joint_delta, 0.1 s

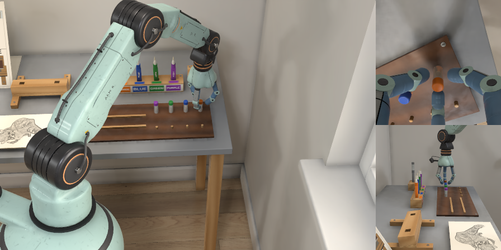R joints 12 41 82 3 48 103, 549 -125 849, 0 1 -100, -46 -89 -1, 27, tips 0 -22 146, 19 11 146, -19 11 146. Torso joints 250. Base. Camera -658 -606 2015, 65 29 -70, 41 -91 1

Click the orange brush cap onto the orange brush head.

R500500500500500500492t500504500i497498500m504498500
